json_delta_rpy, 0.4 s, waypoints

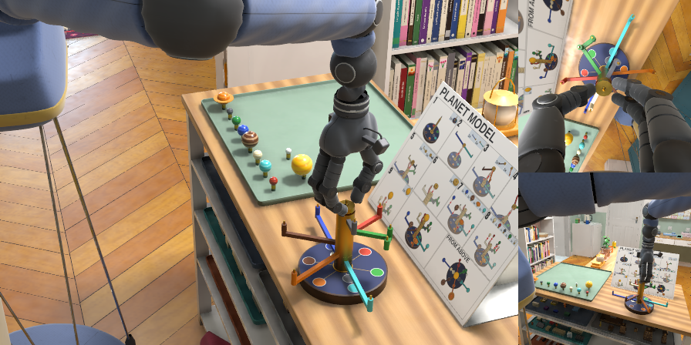R 656 -427 179, 0 0 -100, -91 -42 0, 26, tips 0 -26 176, 15 22 177, -15 23 178. Base. Camera 273 -1669 1047, 15 83 -53, 98 -18 -1

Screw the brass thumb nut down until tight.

{"arm": {"position": {"x": 1.7, "y": 0.5, "z": -0.5}, "rotation": {"roll": -0.1, "pitch": -0.4, "yaw": -45.3}, "grip": 0.19, "thumb": {"thumb_x": 0.0, "thumb_y": 0.5, "thumb_z": 0.8}, "index": {"index_x": 0.0, "index_y": 3.2, "index_z": 1.1}, "middle": {"middle_x": 0.0, "middle_y": 1.6, "middle_z": 0.0}}}
